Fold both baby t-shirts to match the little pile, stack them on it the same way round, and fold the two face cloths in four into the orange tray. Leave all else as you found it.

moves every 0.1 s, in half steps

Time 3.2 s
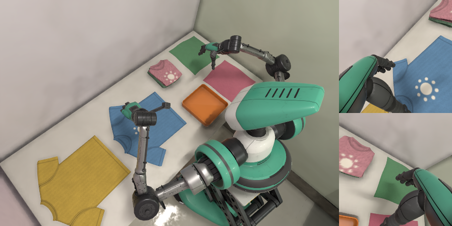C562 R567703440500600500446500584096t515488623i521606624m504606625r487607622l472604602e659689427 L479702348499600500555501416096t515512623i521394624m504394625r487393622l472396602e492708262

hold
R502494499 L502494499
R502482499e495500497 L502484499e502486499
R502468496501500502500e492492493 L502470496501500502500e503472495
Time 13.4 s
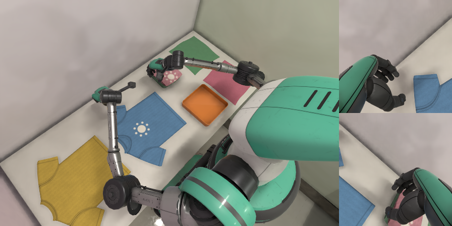C562 R497709408500600500421500561039t515520624i521574626m504574626r488575622l473576609e602674397 L444709371500600499562499422039t515480624i521426625m504426625r488425622l473424609e474677270

R503576494 L510574530
R500572494501498501500 L509568525500502500500
R501566496 L509564522
R503554497500498500500 L506552517501502501500
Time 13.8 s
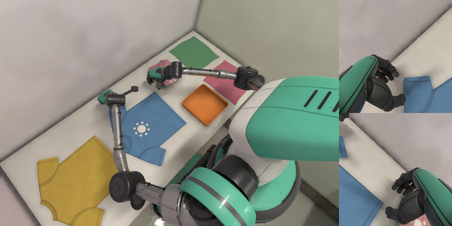C562 R497724407500600500420500560039t515520624i521574626m504574626r488575622l473576609e603679394 L446724376501600499561499421039t515480624i521426625m504426625r488425622l473424609e478680274

R501540499 L506540511
R500522497 L501522504
hold
hold
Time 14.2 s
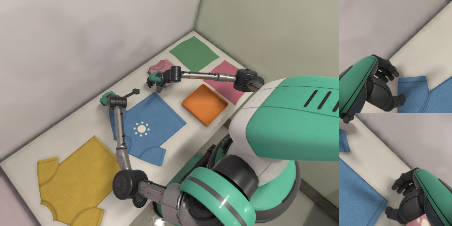C562 R497730407500600500420500560039t515520624i521574626m504574626r488575622l473576609e603680392 L446730378500600500561500421039t515480624i521426625m504426625r488425622l473424609e480682275

L500498500
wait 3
L500498500
hold
hold
L500498500
hold
R500504500 L500504500
R500516500 L500516500
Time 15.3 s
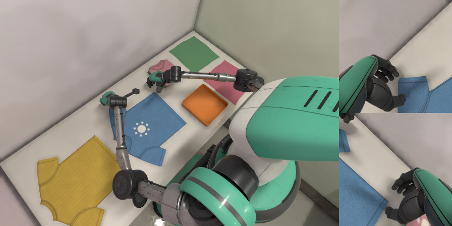C562 R497730407500600500420500560039t515520624i521574626m504574626r488575622l473576609e603680392 L446729378500600500561500421039t515480624i521426625m504426625r488425622l473424609e480682275

R501526499 L500526500
R503530500 L500530500
R501528499e501504499 L497530500
R500528500e499502499 L499530499
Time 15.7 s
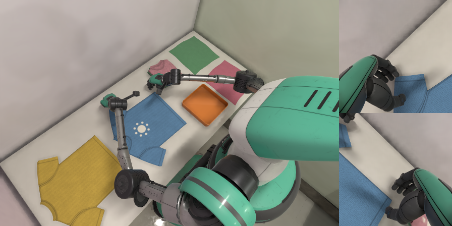C562 R497735407500600500420500560039t515520624i521574626m504574626r488575622l473576609e603682391 L446735378500600500561500421039t515480624i521426625m504426625r488425622l473424609e481683276

R500528500 L499528499
R500528500 L500526500
R501522499 L500522500
R501512499 L500512500
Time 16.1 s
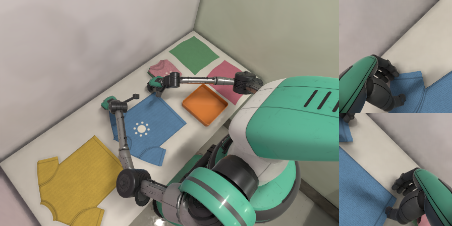C562 R497741407500600500420500560039t515520624i521574626m504574626r488575622l473576609e603683391 L446741378500600500561500421039t515480624i521426625m504426625r488425622l473424609e482684277

hold
R500500500
hold
R500500500 L500500500
R500502500 L500504500
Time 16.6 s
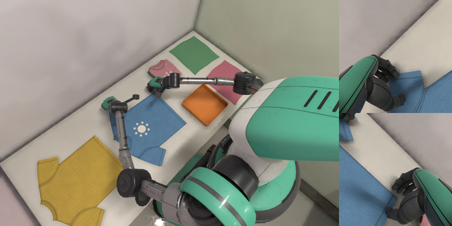C562 R497742407500600500420500560039t515520624i521574626m504574626r488575622l473576609e603683390 L446741378500600500561500421039t515480624i521426625m504426625r488425622l473424609e482684277

R501506499 L500506500
R501508499 L500506500
R500508500 L500506500
R500506500 L500506500
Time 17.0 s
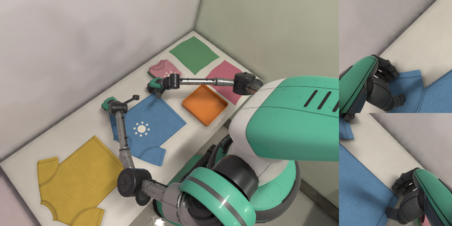C562 R497743407500600500420500560039t515520624i521574626m504574626r488575622l473576609e603684390 L446743378500600500561500421039t515480624i521426625m504426625r488425622l473424609e483685277

R500506500 L501506499
R500506500 L501506499
R500508500 L501508499
hold
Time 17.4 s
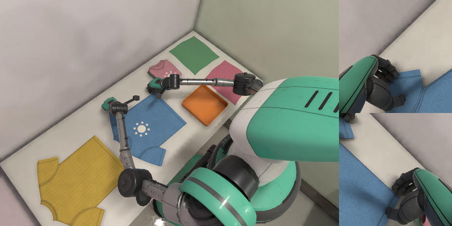C562 R497744407500600500420500560040t515520624i521574626m504574626r488575622l473576609e602684390 L446743378500600501561501421039t515480624i521426625m504426625r488425622l473424609e483685277

hold
L500508500m500500501
Rt501499501
hold
Ri500500499 Lt501500501
Li500500501m500499501
hold
Lm500499500
Ri500500501 Li501500500
Rt501505500i500497501m500495500r500495500l500495500 Lt500494500i500507500m500506500r500505500l500505500
Rt500505500 Lm500505500
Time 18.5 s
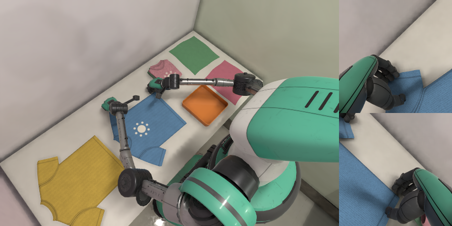C562 R497744407500600500420500560037t515520625i521573626m504572626r488572622l472574609e602684390 L446743378500600501561501421035t515479625i521429626m504429626r488428622l472426609e483685277

Rt500505500i500494500m500494500r500495500l500495500 Lt500493500m500505500r500505500l500505500
Rt500506500i500494500m500494500r500495500l500495500 Lt500493500i500507500m500506500r500505500l500505500
Ri500494500m500494500r500495500l500495500 Lt500493500i500507500r500505500l500505500
Rt501506500i500494500m500494500r500495500l500495500 Lt500493500i500507500m500505500r500505500l500505500
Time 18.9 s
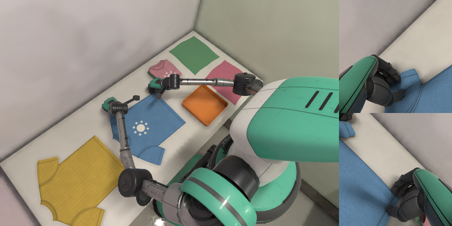C562 R497743406500600500420500560026t514525625i521566626m504565626r488566622l472568609e602684390 L446743378500600501561501421020t514472625i521437626m504435626r488434622l472432609e483685277

Rt501506500i500493500m500494500r500495500l500495500 Lt501493499i500508499m500506499r500505500l500505500
Rt501506500i500493500m500494500r500495500l500495500 Lt501493499i500507499m500505500r500505500l500505500
Rt501507500i500493500m500494500r500495500l500495500 L499508499t500493499i500507499m500505500r500505500l500505500
R501506501t501507499i500493499m500494499r500495500l500495500 Lt500495500i500505500m500504500r500505500l500505500
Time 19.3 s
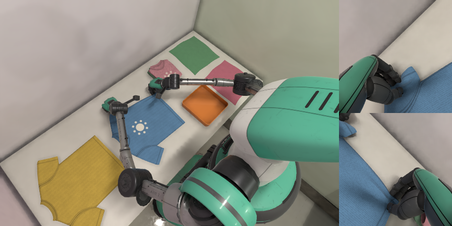C562 R497743407500600500420500560013t514530625i521558626m504557626r488560622l472562609e602684390 L446743378500600501561500421006t515465624i521445625m504442625r488440622l472438609e483685277

Rt501507499i500493499m500494499r500495500l500495500 L499508499t500496500i500504500m500505500r500505500l500505500
Rt500507500i500494500m500494500r500494500l500495500 Lt500495500i500505500m500505500r500505500l500505500
R499508501t500505500i500495500r500494500l500495500 Lt500494499i500505499m500505500r500505500l500505500
Rt500506500i500494499m500495500r500494500l500495500 Lt500494500i500506499m500505500r500505500l500505500
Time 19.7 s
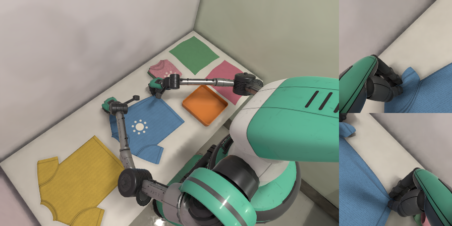C562 R497743407500600500420500560003t515534625i521552626m504552626r488553622l472556609e602684390 L446743378500600501561501421000t515463625i521448626m504447625r488446622l472444609e483685277

Rt500504499r500494500l500494500 Li500504499m500505500r500506500l500505500
R501508501t501515495i499491497m500496498r500494500l501494500 L500510500t500497499i500502499m500506500r500506500l501505500
Rt503527489i498485494m501493496 Lt501490497i499506498m500503499l501504500
Rt504534484i498481491m501491495 Lt502478492i498512496m500505497
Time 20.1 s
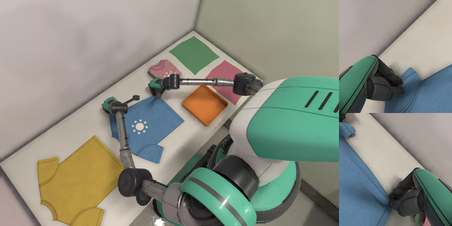C562 R497743407500600500420500560000t514537625i519550625m504550626r488547622l473549609e602684390 L446743379500600501561501421000t515464626i521449626m504450626r488452622l473450609e483685278

Rl500499500 L500510497t504466485i498517493m501507495
Lt505463482i498519491m501509495
hold
R500508500 L499508499
Lt504465483
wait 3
R501510501 L499510499
hold
R500508500
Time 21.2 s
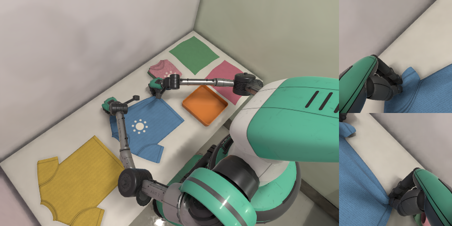C562 R497744407500600500420500560000t515539624i520551626m505550626r488546622l472549609e602684390 L446743378500600501561501421000t515461625i522448626m504450625r488452622l473451609e483685277

hold
hold
hold
L499508499
hold
hold
hold
L500510500
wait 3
R501500501 L499498499
R501490501 L499486499
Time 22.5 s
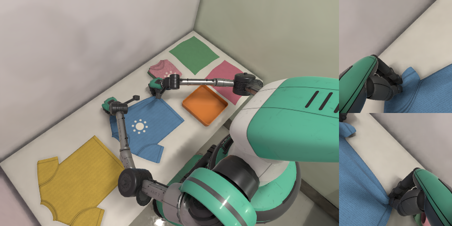C562 R497743407500600500420500560000t515539624i520551626m505550626r488546622l472549609e602684390 L446743378500600500561500421000t515461625i522448626m504450626r488452622l473451609e483685277

R499476501 L500470500
R499462501 L500454500
R500454500 L500444500
R499452501 L500440500
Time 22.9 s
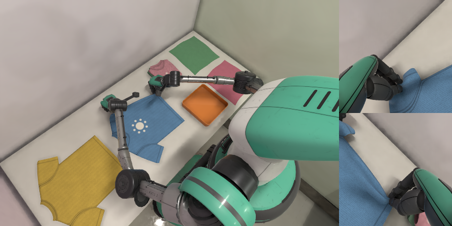C562 R497737407500600500420500560000t515540624i520551626m505550626r488546622l472549609e603682391 L446735378500600500561500421000t515461625i522448626m504450626r488453622l473451609e481683276

R496452504 L499438501
R494454506 L497440503
R493456507t504529486 L497440503
R492456509 L497438503
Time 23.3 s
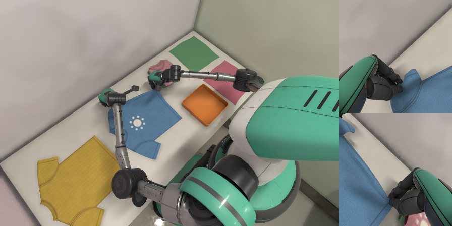C562 R496728408500600500420500560000t515540624i521551626m505550626r488546622l472549609e602680393 L445723379500600500561500421000t515461625i522448626m504450626r488453622l473451609e479680276

R490456510 L496438504
R490458510 L496438504
R489456512 L494440506
R489456512 L494440506e486472512
